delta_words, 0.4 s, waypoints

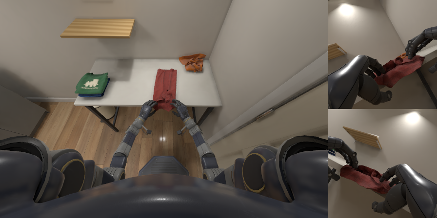R 68 700 415, -51 55 66, -18 -82 54, 62, tips 15 10 125, 21 77 125, 4 96 125, -13 79 122, -27 88 110. L -64 699 418, 51 55 66, -18 82 -54, 47, tips 15 -14 124, 21 -76 125, 4 -77 125, -13 -76 121, -28 -76 109. Base. Head 0 60. Camera 695, 0 87 50, 100 0 0

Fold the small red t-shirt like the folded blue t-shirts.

R up 6 away 4 tipnear 1 close 9t500506500i500492500m500499500r500492500l500503499 L up 6 away 4 tipaway 0 close 14t500493500i500508500m500508500r500507500l500509500 B500500500 E500499
